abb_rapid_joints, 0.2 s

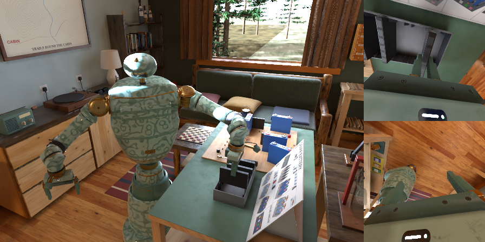R joints 16 51 3 112 163 164 124, 374 -430 50, -9 0 -100, 0 -100 0, 110. L joints 72 45 -51 85 122 -137 -50, 544 329 132, 0 -1 -100, 75 -66 0, 14. Torso joints 312. Base. Camera 1363 -123 802, -88 23 -41, 26 97 -2
T_ROB_R: MoveAbsJ [15.7,50.8,2.5,112.2,163.4,163.5,123.5], vmax, fine, tool0;
T_ROB_R: g_MoveTo 110.0;
T_ROB_L: MoveAbsJ [72.3,45.4,-51.1,85.0,121.6,-136.6,-49.5], vmax, fine, tool0;
T_ROB_L: g_MoveTo 14.0;
Set_torso [311.7];
Set_base [0.0,0.0,0.0];

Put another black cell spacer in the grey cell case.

T_ROB_L: MoveAbsJ [71.4,45.3,-50.7,85.2,120.5,-135.9,-50.2], vmax, fine, tool0;
T_ROB_L: g_MoveTo 0.0;
Set_base [0.0,0.1,0.0];
